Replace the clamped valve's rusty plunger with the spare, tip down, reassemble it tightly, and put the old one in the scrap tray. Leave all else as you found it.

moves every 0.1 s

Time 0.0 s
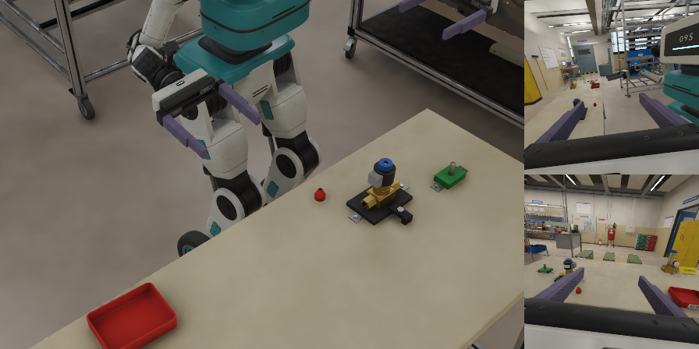C542 R489710510568515428427506432128e429733625 L594694595419512443443497582128e606709691

hold
B503500495
B509500483
B518499467
R500501499 L500501498 B527499453
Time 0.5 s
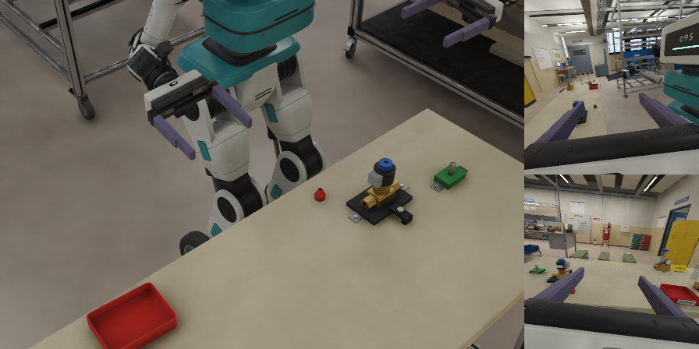C542 R482709507562515423422506438128e431733626 L593694584415512449448497586128e610709682

R499501499 B533499442
B536498435
B538497433
L499499499 B537498435
B533498441
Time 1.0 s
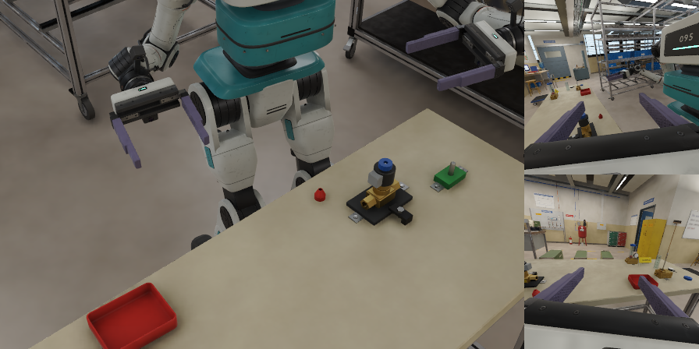C542 R459710498542515410409506459128e437733626 L585694545405512472471496596128e626709637

B527499451
B519499464
L500500501 B510499480
L501500502
R501499500
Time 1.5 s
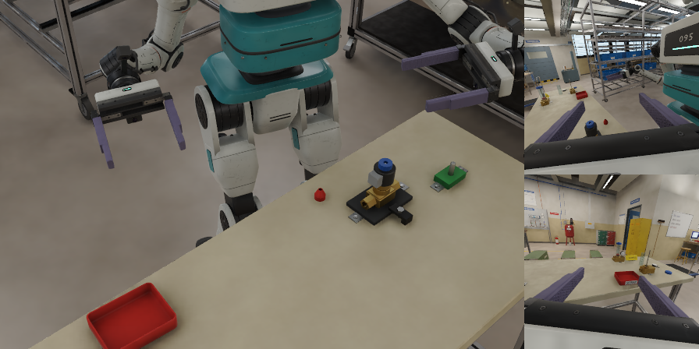C542 R449710497533515407406506467128e440733626 L579694532403512481480496598128e629709615

hold
hold
hold
hold
R504501494500497501500 L499502498490502495500
R510502487501492502500 L497504496478504489500
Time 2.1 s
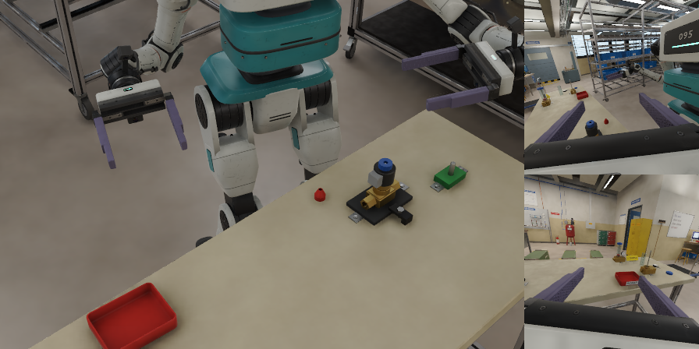C542 R450710496535515407406505465128e439733624 L579694533403513481481503598128e628709615

R515503481501488503500 L495505494466507484500
R519504478501485505500 L495506493458510480500
R523503478501484505500 L495507492455513477500
R525503480502484505495 L494509492455516476500
R528503484502483505500 L494508491456519476500
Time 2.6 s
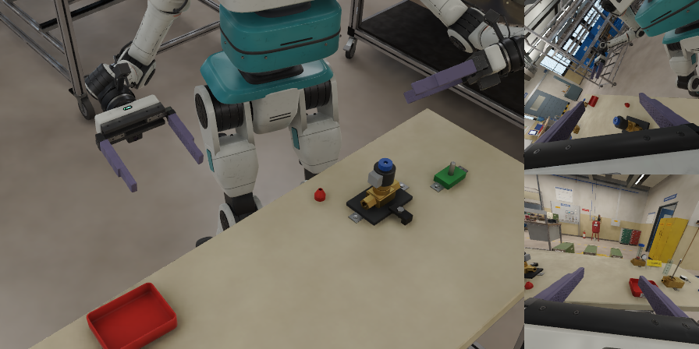C542 R461711484558521421419499441128e423732604 L576698529408536482516573567128e626707607

R529503488501483505491 L495508491457522477496
R531503492501483505500 L495508491458525477500
R532502494502483505496 L495508491459527477493
R533501497502483505500 L495507492461529478500e499485485
R535501500501483505494 L495508492463532478496e504479488
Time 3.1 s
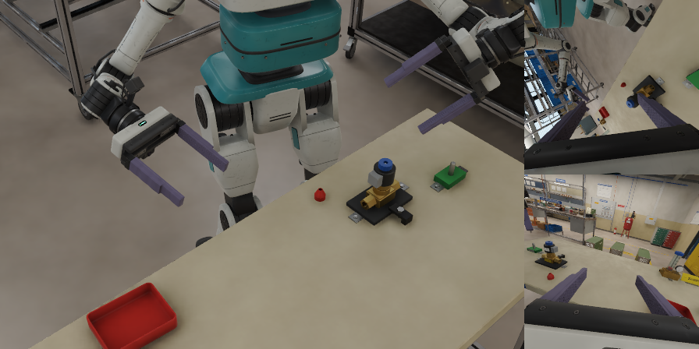C542 R479713480578529445444495418115e415727583 L573702524422561486563575480121e624700597

R536501502501483505500 L496508491465534478500e501479486
R536501504501483506494 L496507491467536479493e497481484
R537501506501483506500 L495507491469539479500e498478485
R537501508501483505494 L496507491471540480492e497479485
R538500510501483505500 L496507491474542481500e493480483
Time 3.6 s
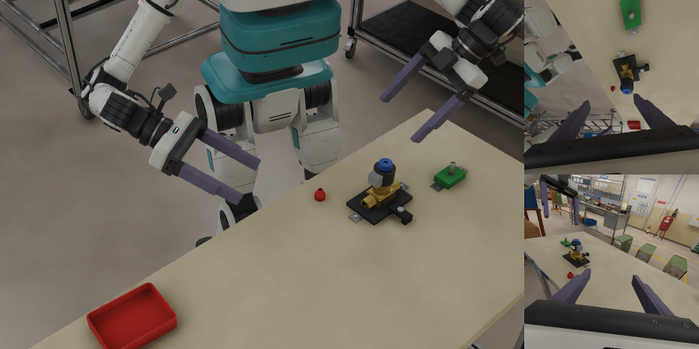C542 R500713482588539473474492404097e416720563 L571706519443582490538515409102e624688589

R539500512502483505493 L495507491476544481488e493476483
R539500512502483505500 L496506490478545481500e492475484
R540500513501483505493 L496506490481546481487
R540499513501483505500 L495506490484548482500e484479482
R539499513501483505493 L495506490486549483485e486476485
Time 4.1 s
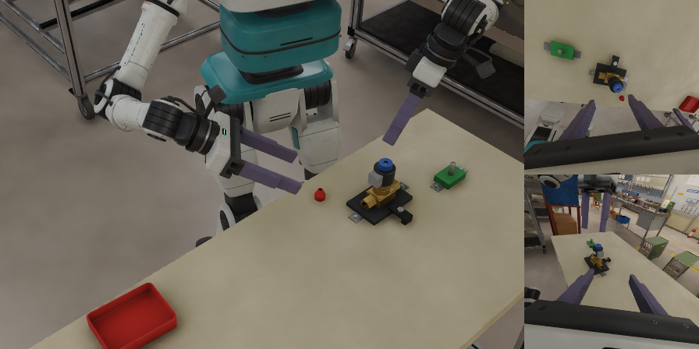C542 R522714489588548504508494401083e428715544 L568710513469595495451480415077e617676579

R538500513501483505500 L496505490489550484500
R538500512501484505494 L496505490492550485489
R536500511501485504500 L496505491494551486500
R532499511501486504500e540487482 L497504492496550488495e481480489
R524499508501489503500e523494493 L498503494498540491500e486480492
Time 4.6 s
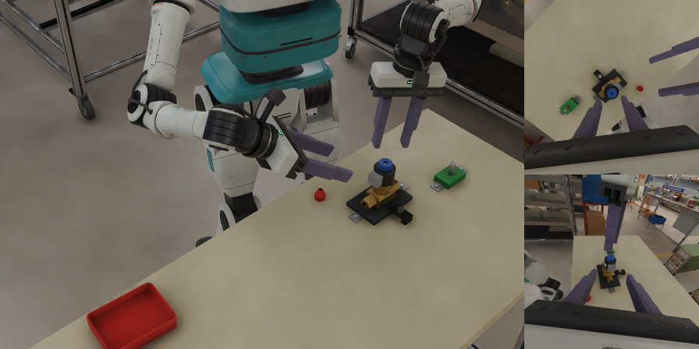C542 R542713496577555532539499408070e450707530 L566713508494600500400494497046e606665571

R516500505500493502500e520491492 L498501496499529494500
R507500502500496502500 L498501498500516497500
R503499500500499501497 L500500499
R500501500500501500497
R500500500500501499497
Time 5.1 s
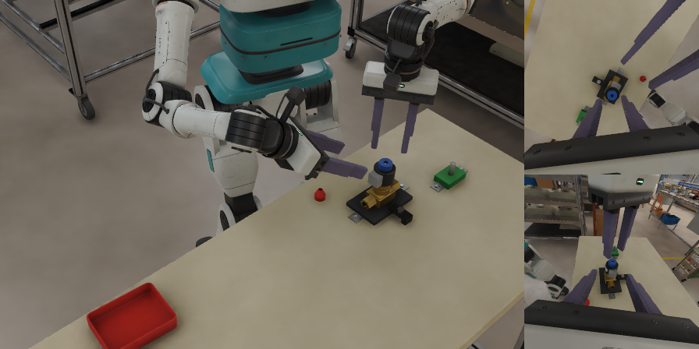C542 R546713497574557537545500411070e456704528 L566713507500600500403500524046e603662570

hold
R500500500500500500497
hold
hold
L499508499
L499516499500500500496
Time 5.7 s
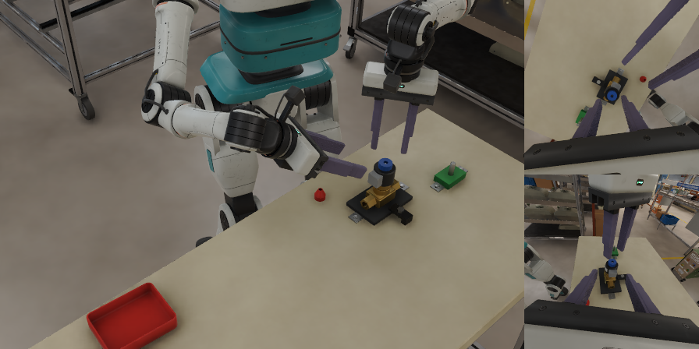C542 R546713497574556537545500411067e455705528 L565715507500600500403500524046e603663570

L499520499
L499519499500500500492
L499517500
L500512500
L501507500
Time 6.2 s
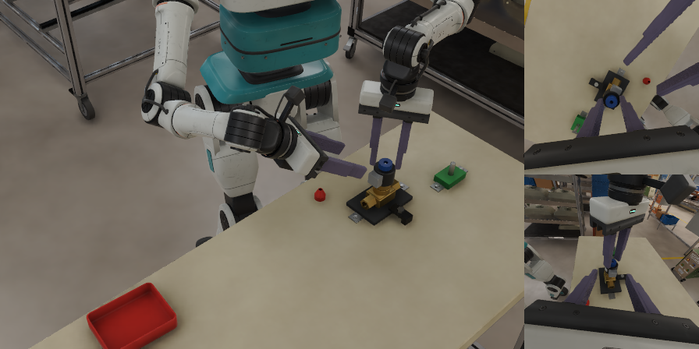C542 R546713497574556537545500411067e455705528 L565724506500600500403500524038e603668570

hold
hold
hold
L500499500500500500478
hold
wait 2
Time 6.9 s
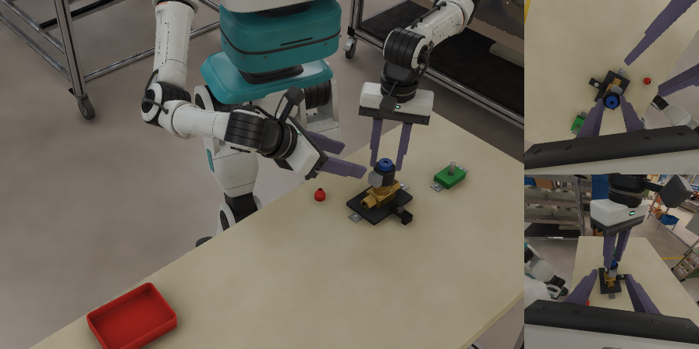C542 R546713497574556537545500411067e455705528 L565725506500600500403500524038e603668570

hold
hold
L500500499500488500500
L500500499500467500500
L500500499500453500500
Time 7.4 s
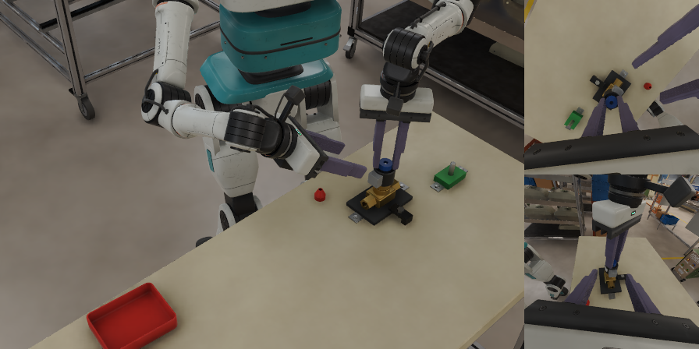C542 R546713497574556537545500411067e455705528 L565725506500600500400500501026e603669570

L500500499500448500500
L500500500500447500500
L500500500500447500500e500502500
L501500499500448500500
L501500499500448500500
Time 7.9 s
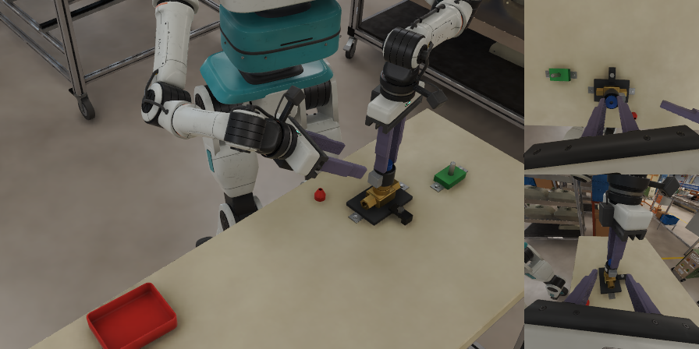C542 R546713497574556537545500411067e455705528 L565724506500600500445500416026e603671570

L501500500500448500500
L501500500500448500500e500501500
L501500500500448500500
R500500500 L501500500500448500500
L501500500501448500500
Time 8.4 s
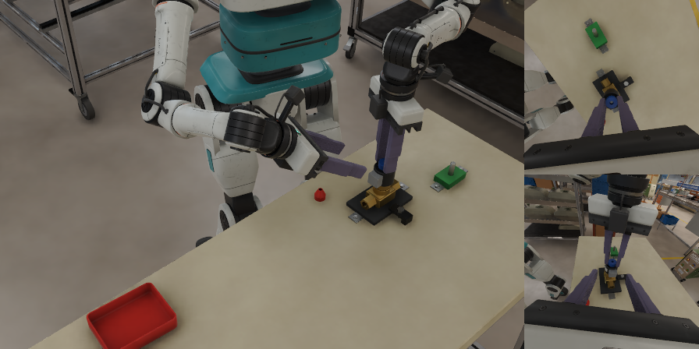C542 R546713497574556537545500411067e455704528 L565724506500600500541500409026e602673570

L501500500500448500500
L501500500500448500500
L501500500501448500500e497503499
L500500500500448500500
L500500500500448500500
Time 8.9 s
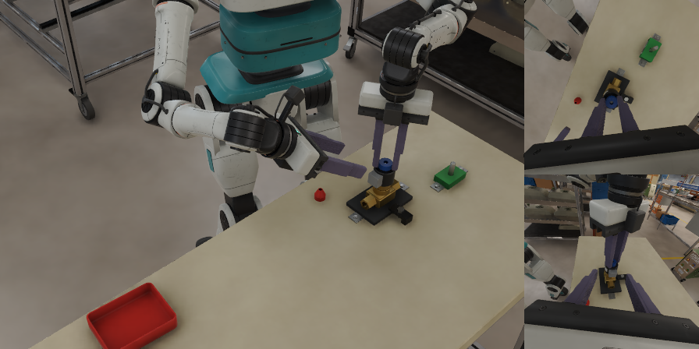C542 R546713497574556537545500411067e455705528 L565724506500600500599500485026e601675570

L500500500500448500500e501497500
L500500500500448500500e503492500
L500500500500448501500
L500500500500448501500
L500500500500449500500e500500500
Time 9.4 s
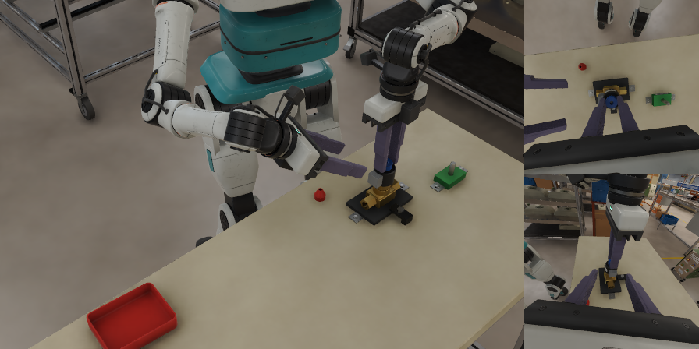C542 R546713497574556537545500411067e455704528 L565724506500600500566500575026e601675570

L500500500500449500500e502495500
L500500500500448501500
L500500500500448500500
L500500500500448500500
L500500500500448500500e499503500
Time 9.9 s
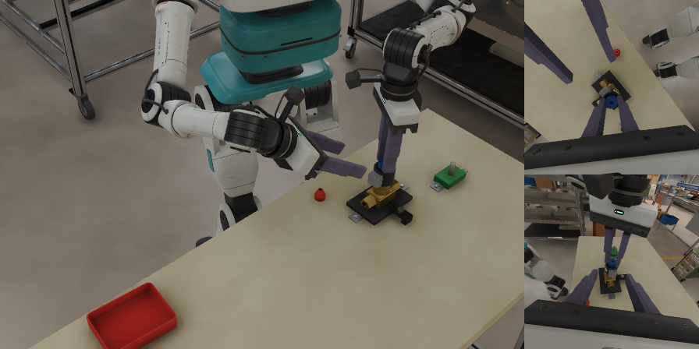C542 R546713497574556537545500411067e455705528 L565724506500600500474500597026e600676570

L500500500500460500500
L500500500500481500500
hold
hold
L500500500500500500510
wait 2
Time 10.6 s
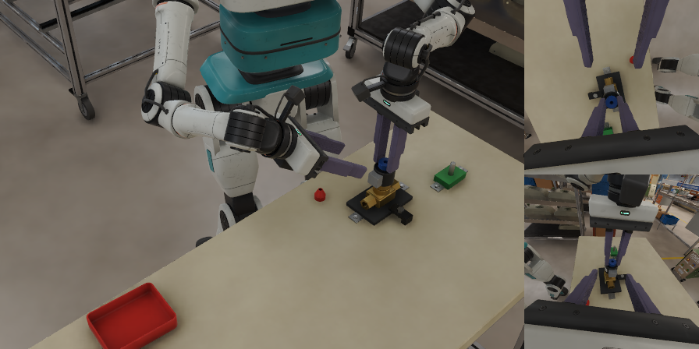C542 R546713497574556537545500411067e455705528 L565724506500600500441500580026e600676570

hold
hold
hold
L500500500500504500500
L500500500500523500500
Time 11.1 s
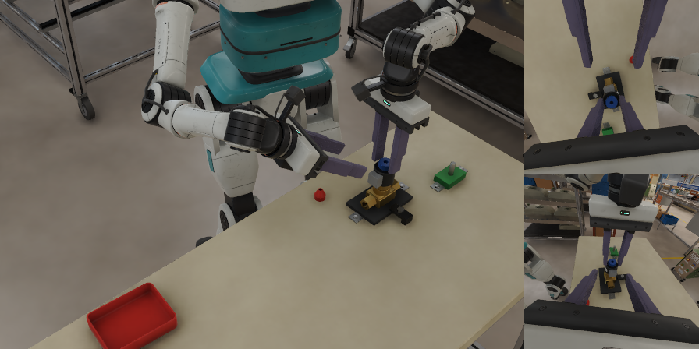C542 R546713497574556537545500411067e455705528 L565724506500600500443500582036e600676570

L500500500500544500500
L500500500500553500500
L500500500500554500500
L500500500500554500500e504492501
L500500500500555500500
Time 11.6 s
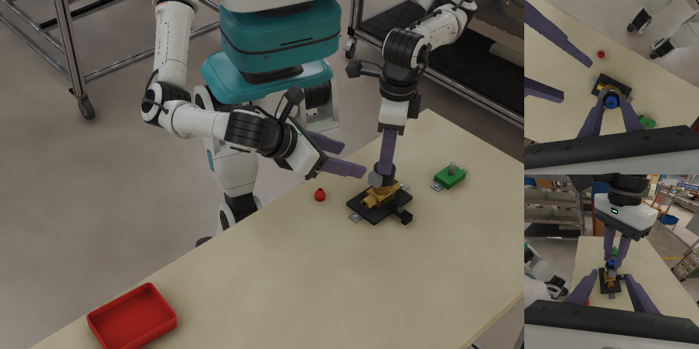C542 R546713497574556537545500411067e455705528 L565724506500600500533500594036e601674570

L500500500500555500500
L500500500500554500500
L500500499500554500500
L500500500500555500500
L500500500500555500500e502494500
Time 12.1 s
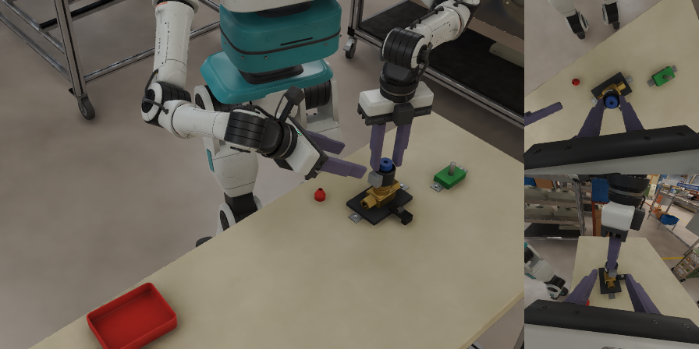C542 R546713497574556537545500411067e455705528 L565724506500600500598500518036e602672570

L500500500500554500500
L500500500500554500500
L500500500500555500500
L500500500500555500500
L500500500500554500500e501494500
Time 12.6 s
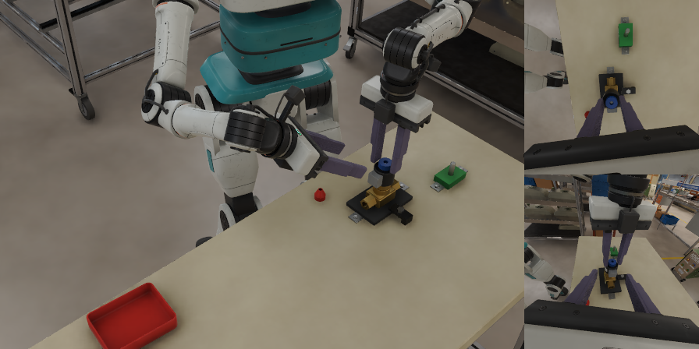C542 R546713497574556537545500411067e455705528 L565724506500600500565500424036e603670570

L500500500500554500500
L501500500500555500500
L500500500500555500500
L500499500499554500500
L500500500499554500500
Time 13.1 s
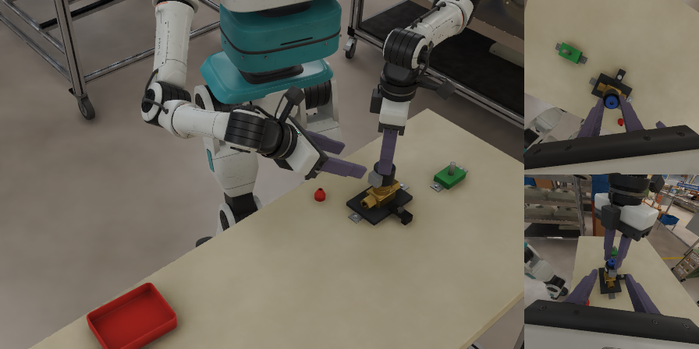C542 R546713497574556537545500411067e455704528 L565724506500600500466500406036e603669570

L500500500500554500500e501494500
L500500500500555500500
L500499499500551500500
L500499500500531500500
L500500500500510500500
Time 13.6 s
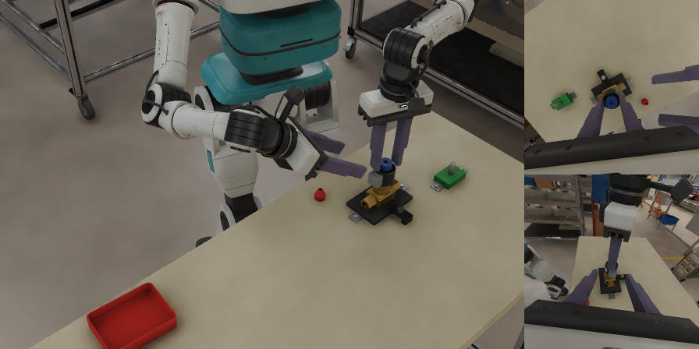C542 R546713497574556537545500411067e455705528 L565724506500600500406500467036e603667570

hold
L500501500500500500479
hold
L500500500
hold
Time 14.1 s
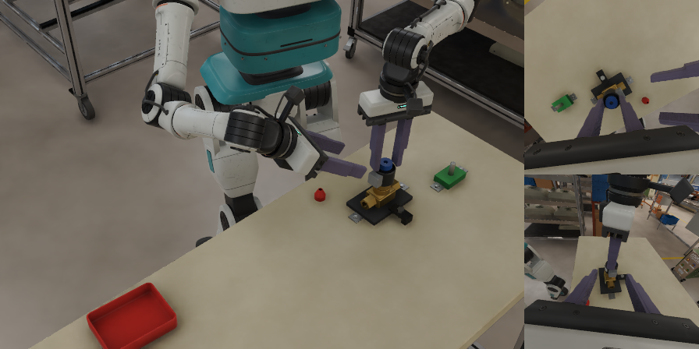C542 R546713497574556537545500411067e455705528 L565724506500600500405500469027e603667570

hold
hold
L500500500500496500500
L500500500500477500500
L500500500500456500500
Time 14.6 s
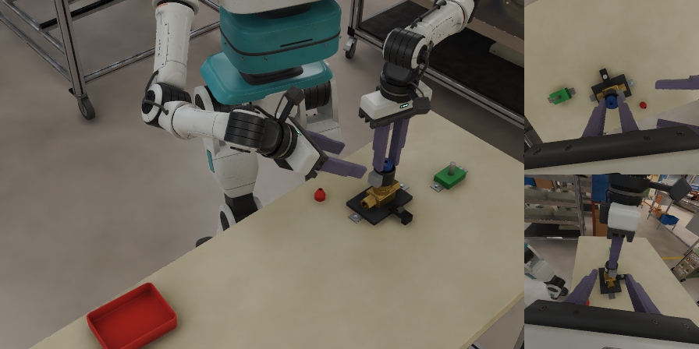C542 R546713497574556537545500411067e455705528 L565724506500600500416500446026e603668570

L500500500500447500500e500500500
L500500500500446500500
L500500500500445500500
L500500500500445500500
L500500500500446500500e500501500
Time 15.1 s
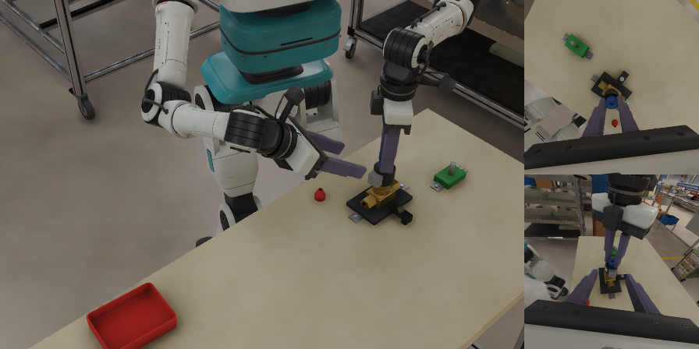C542 R546713497574556537545500411067e455705528 L565724506500600500504500400026e603669570

L500500500500446500500
L500500500500445500500
L500500500500445500500
L500500500500446500500e499500499
L500500500500446500500
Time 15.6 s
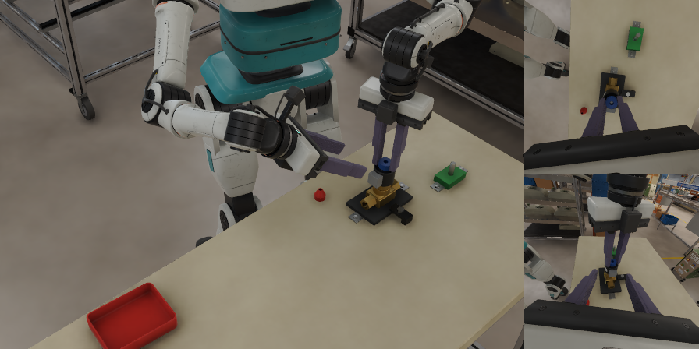C542 R546713497574556537545500411067e455705528 L565724506500600500588500453026e603670570

L500500500500445500500
L500500500500445500500
L500500500500446500500
L500500500500446500500
L500500500500445501500e500502500
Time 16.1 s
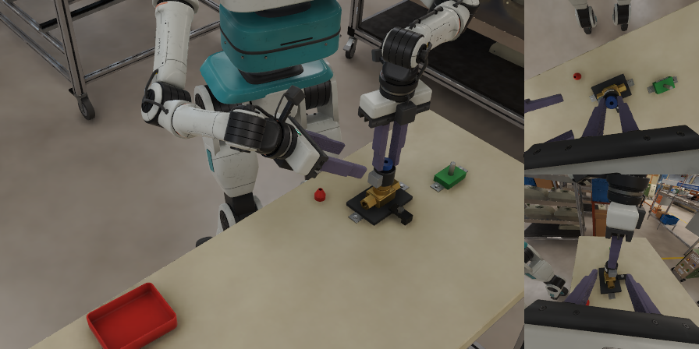C542 R546713497574556537545500411067e455705528 L565724506500600500585500553026e602673570

L500500500500445501500
L500500500500445500500
L500500500500446500500
L501500500500446501500e500504500
L501500500500445500500
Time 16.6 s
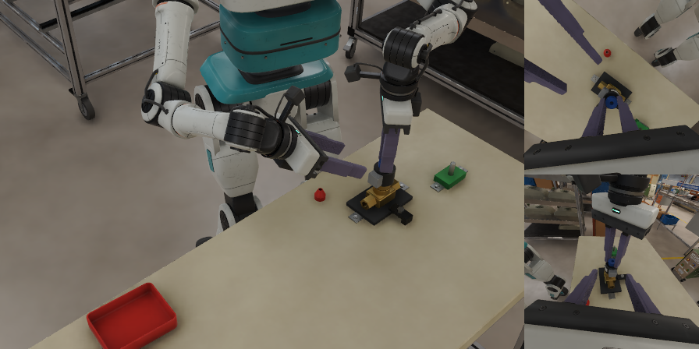C542 R546713497574556537545500411067e455705528 L565724506500600500496500600026e601675570

L500500500500445500500
L500500500500449500500
L500500500500469500500
L500500500500489500500
hold
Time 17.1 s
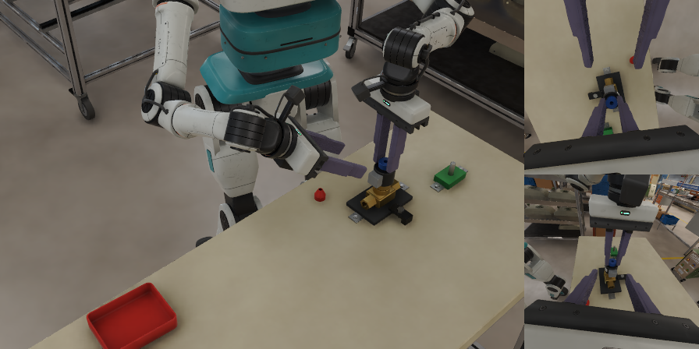C542 R546713497574556537545500411067e455705528 L565724506500600500440500580026e600677570

hold
L501500500500501500510
hold
hold
hold
L499500500500504500500
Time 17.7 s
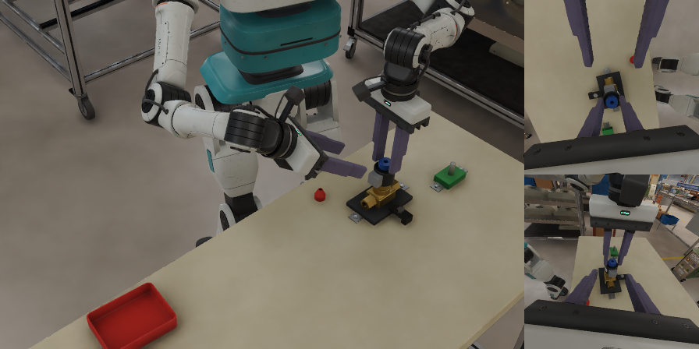C542 R546713497574556537545500411067e455705528 L565724506500600500441500581036e600677570

L499499500500523500500e503494501
L499499500500544500500
L500500500500553500500
L500501500500554500500
L501500500500554500500
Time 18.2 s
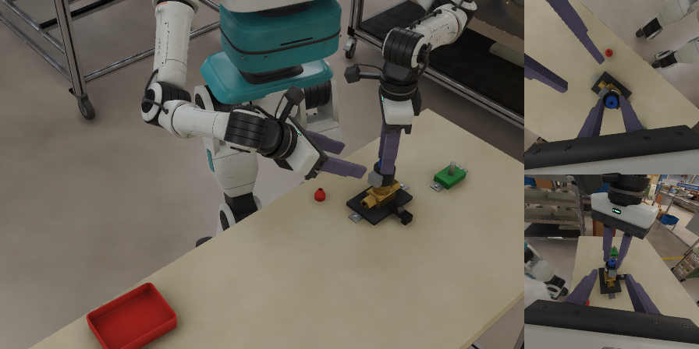C542 R546713497574556537545500411067e455705528 L565724506500600500513500599036e601675570

L500500500500555500500e503492500
L500500500500555500500
L500500500500554500500
L500500500500554500500
L500500500500555500500
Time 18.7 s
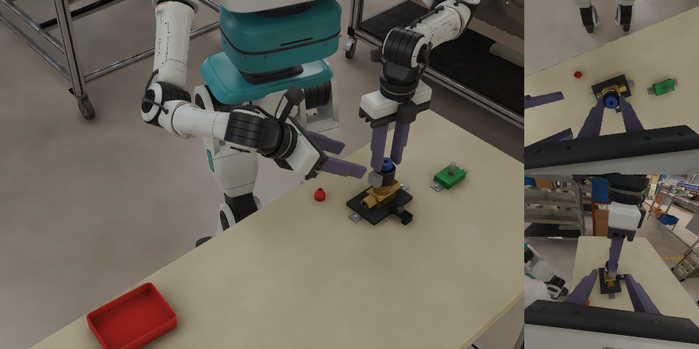C542 R546713497574556537545500411067e455705528 L565724506500600500592500538036e602672570

L500500500500555500500
L500500500500554500500e501493499
L500500500500554500500
L500499500500554500500
L500500500500555500500
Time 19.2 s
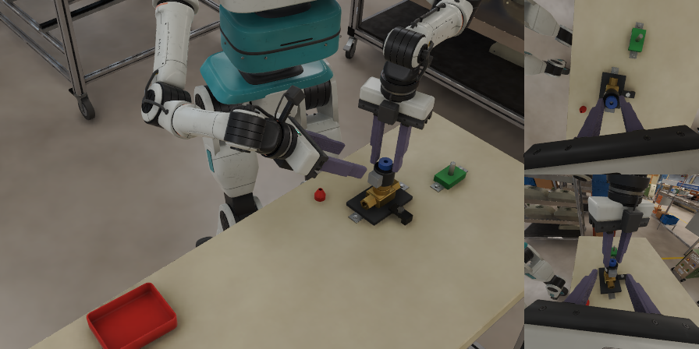C542 R546713497574556537545500411067e455705528 L565724506500600500579500439036e603670570

L500500500500555500500
L500500500500554500500
L500500500500554500500e501493500
L500500500500555500500
L500500500499555500500
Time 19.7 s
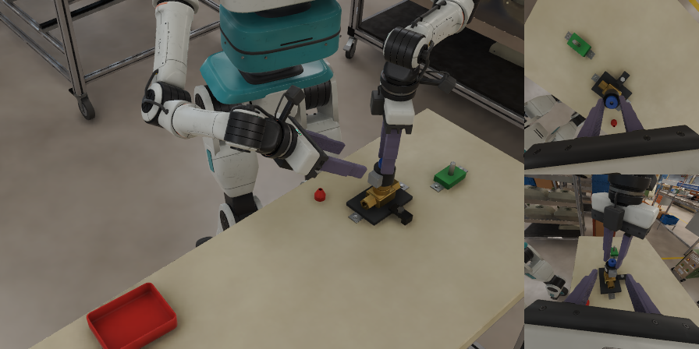C542 R546713497574556537545500411067e455705528 L565724506500600500487500401036e603668570

L500501500499554500500
L500500500500554500500
L500499499500555500500
L500500499500551500500e501495501
L500500500500531500500
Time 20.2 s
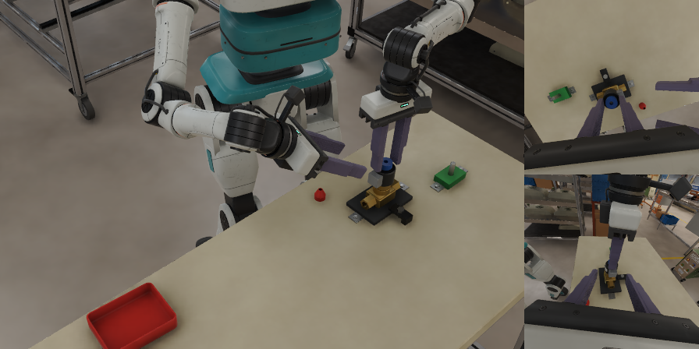C542 R546713497574556537545500411067e455705528 L565724506500600500408500460036e603667570

L500500501500510500500
L500500500
L501500500500500500480
hold
L500500500
hold
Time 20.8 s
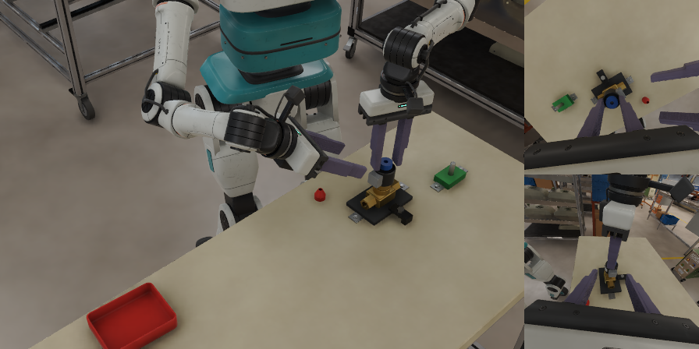C542 R546713497574556537545500411067e455705528 L565724506500600500405500469028e604666570

hold
hold
L500500500500496500500
L500500500500477500500
L500500500500456500500
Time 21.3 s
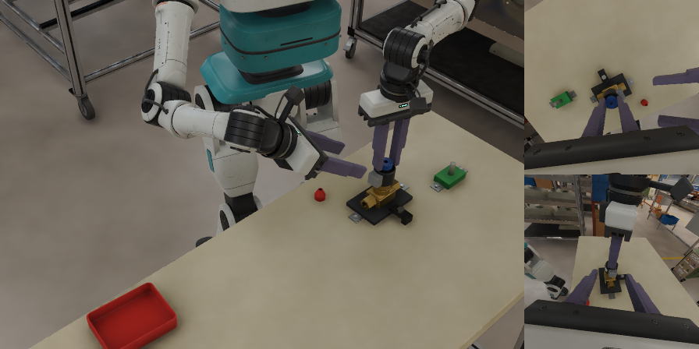C542 R546713497574556537545500411067e455705528 L565724506500600500411500455026e603667570

L500500500500447500500
L500500500500446500500
L500500500500445500500e500501500
L500500500500445500500
L500500500500446500500
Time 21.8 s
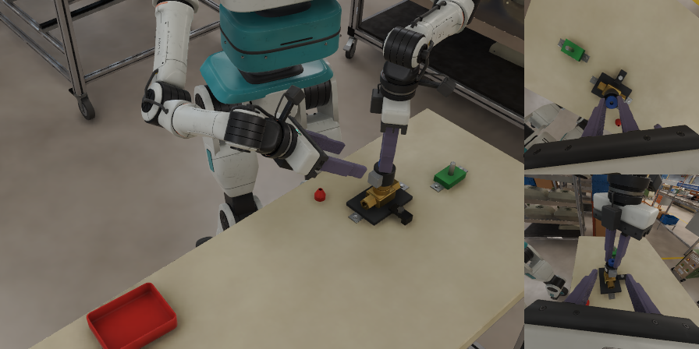C542 R546713497574556537545500411067e455704528 L565724506500600500494500400026e603668570

L500500500500446500500
L500500500500445500500e499501499
L500500500500445500500
L500500500500446500500
L500500500500446500500
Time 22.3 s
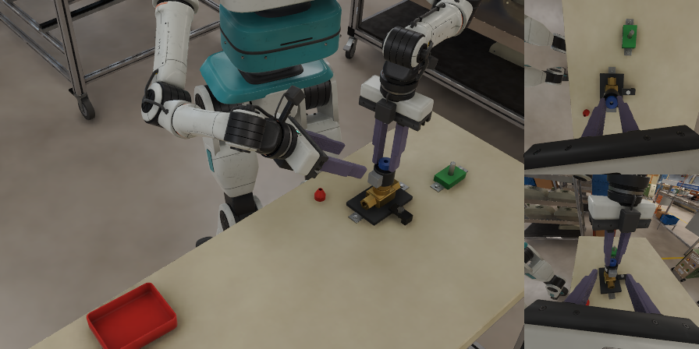C542 R546713497574556537545500411067e455705528 L565724506500600500583500444026e603670570

L500500500500445500500e499500499
L500500500500445500500
L500500500500445500500
L500500500500446500500
L500500500500446500500
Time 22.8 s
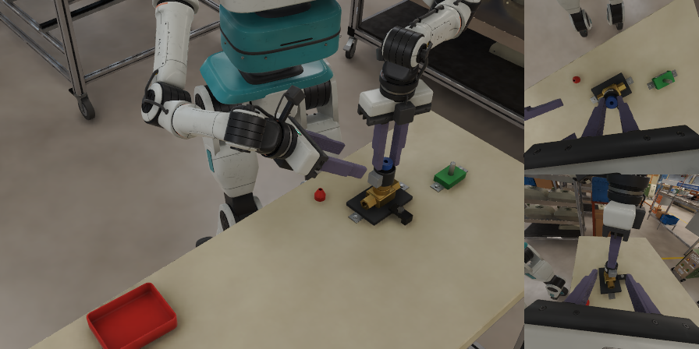C542 R546713497574556537545500411067e455705528 L565724506500600500590500544026e602672570

L500500500500445500500
L500500500500445501500e499502499
L500500500500446501500
L500500500500446500500
L500500500500445500500
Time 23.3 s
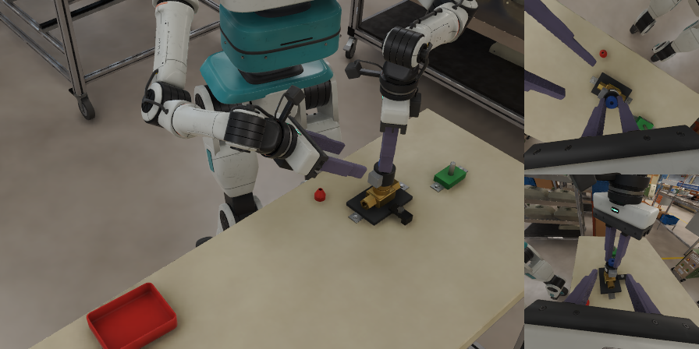C542 R546713497574556537545500411067e455705528 L565724506500600500507500600026e601674570

L500500500500445500500e498505500
L500500500500449500500
L500500500500469500500
L500500500500490500500
hold
